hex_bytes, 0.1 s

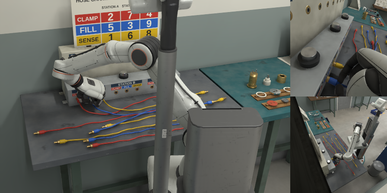R -241 902 1543, -16 94 32, 94 5 34, 0, tips 22 56 153, 26 78 156, 9 62 91, -14 59 81, -31 59 74. Base. Camera 926, 1 49 87, 100 -2 0

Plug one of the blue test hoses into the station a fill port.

7D480A7F3800800800FFF80080080080080080080080F7F180280C7F3800800800800800800
